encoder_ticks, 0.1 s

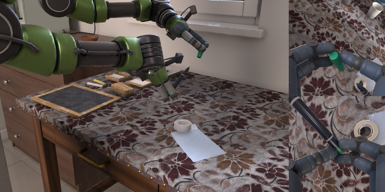R joints 10 -32 114 63 -46 72, 403 -195 95, 56 -1 -83, -49 -82 -32, 0, tips 0 -8 128, 12 11 131, -12 3 128. L joints -26 26 63 71 -88 32, 565 -218 208, 26 -78 -58, -89 -42 17, 6, tips 0 12 128, 12 -12 130, -12 -11 130. Torso joints 703. Camera -262 -691 418, 69 62 -37, 66 -75 -1
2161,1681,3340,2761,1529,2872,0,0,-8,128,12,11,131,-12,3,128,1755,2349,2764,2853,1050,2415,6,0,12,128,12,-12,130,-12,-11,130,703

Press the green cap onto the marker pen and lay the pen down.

2069,1655,3314,2825,1704,2750,0,0,-3,125,12,-1,124,-12,2,128,1764,2371,2725,2894,962,2475,0,0,8,126,12,-9,129,-12,-6,127,703
